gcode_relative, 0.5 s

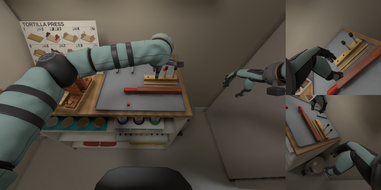R 428 -338 177, 0 0 -100, 94 34 0, 42, tips 13 12 104, 20 67 106, 6 67 105. L 554 -57 145, 0 0 -100, -100 0 0, 42, tips 13 -12 104, 20 -66 105, 5 -67 105. Base. Camera 140 0 508, 61 1 -79, 1 -100 0

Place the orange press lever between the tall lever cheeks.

T1 G91 G1 X0.1 Y-0.4 Z-0.4 A0.0 B0.0 C0.0 S42.5
T2 G91 G1 X-0.3 Y0.4 Z-81.7 A-0.4 B0.2 C-0.5 S42.5
